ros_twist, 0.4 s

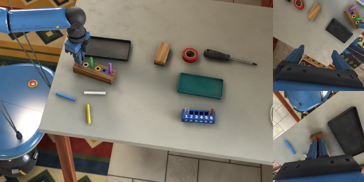R 451 -43 60, 0 0 -100, 23 97 0, 9. L 601 215 271, 2 0 -100, -84 -54 -1, 94. Camera 913 -1014 1424, -13 54 -83, 96 29 4

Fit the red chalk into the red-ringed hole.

right_twist: {linear: {x: -0.001, y: 0.001, z: -0.018}, angular: {x: 0.00, y: 0.00, z: 0.00}}
right_gripper: {position: 0.034}
left_twist: {linear: {x: 0.000, y: 0.000, z: 0.000}, angular: {x: 0.00, y: 0.00, z: 0.00}}
left_gripper: {position: 0.094}
